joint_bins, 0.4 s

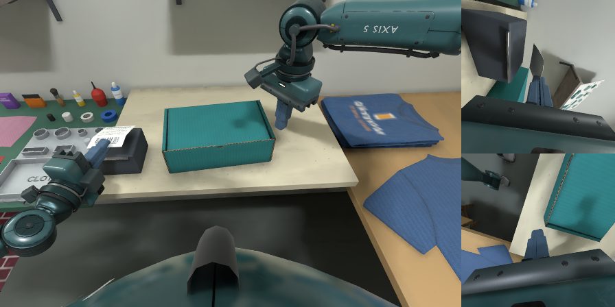R joints 105 32 -106 92 -78 82 -69, 495 -141 165, 0 0 -100, 81 59 0, 0. L joints 35 76 -76 127 127 47 -151, 474 262 134, 98 -21 -6, 6 0 100, 0. Torso joints 432. Base. Head -3 48. Camera 108 -4 498, 67 -4 -74, -5 -100 0

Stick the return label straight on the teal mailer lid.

128 128 128 128 128 128 128 10 128 122 129 129 125 136 124 0 128 128 128 128 128 128
